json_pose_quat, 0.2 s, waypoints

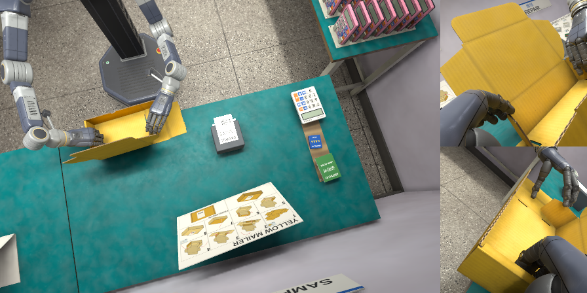R 617 -126 809, 0 0 -100, -5 100 0, 9, tips 15 34 122, 21 57 123, 4 59 123, -12 62 121, -28 89 109. L 619 141 828, 45 -43 -78, -68 41 -61, 88, tips 15 4 125, 21 -99 125, 4 -99 126, -12 -100 122, -28 -100 105. Base. Camera 1005 338 1937, -19 4 -98, 25 97 0
{"right": {"position": [0.617, -0.126, 0.809], "rotation": [0.000, -0.025, 1.000, -0.001], "gripper": 0.009, "thumb": [0.015, 0.034, 0.122], "index": [0.021, 0.057, 0.123], "middle": [0.004, 0.059, 0.123], "ring": [-0.012, 0.062, 0.121], "little": [-0.028, 0.089, 0.109]}, "left": {"position": [0.619, 0.141, 0.828], "rotation": [0.100, -0.446, 0.832, -0.314], "gripper": 0.088, "thumb": [0.015, 0.004, 0.125], "index": [0.021, -0.099, 0.125], "middle": [0.004, -0.099, 0.126], "ring": [-0.012, -0.100, 0.122], "little": [-0.028, -0.100, 0.105]}, "base": [0.000, 0.000, 0.000]}

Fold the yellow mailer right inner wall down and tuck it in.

{"right": {"position": [0.617, -0.127, 0.806], "rotation": [-0.001, -0.026, 1.000, 0.000], "gripper": 0.000, "thumb": [0.017, 0.050, 0.117], "index": [0.020, 0.047, 0.120], "middle": [0.004, 0.056, 0.123], "ring": [-0.012, 0.060, 0.120], "little": [-0.028, 0.087, 0.109]}, "left": {"position": [0.617, 0.134, 0.812], "rotation": [0.091, -0.446, 0.830, -0.323], "gripper": 0.096, "thumb": [0.029, 0.020, 0.119], "index": [0.020, -0.099, 0.125], "middle": [0.005, -0.101, 0.125], "ring": [-0.012, -0.101, 0.122], "little": [-0.028, -0.099, 0.105]}}
